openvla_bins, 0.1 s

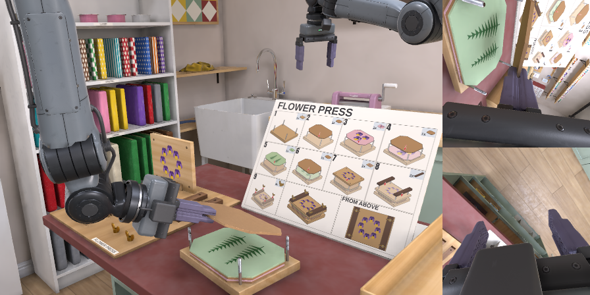R 294 -262 1267, 3 91 41, 97 -13 21, 94. L -28 120 724, 86 22 45, 26 -97 -3, 3. Base. Camera 1286, -4 -97 -26

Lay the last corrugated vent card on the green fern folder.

128 128 128 128 128 128 255 129 131 130 128 128 128 0 128 128 128
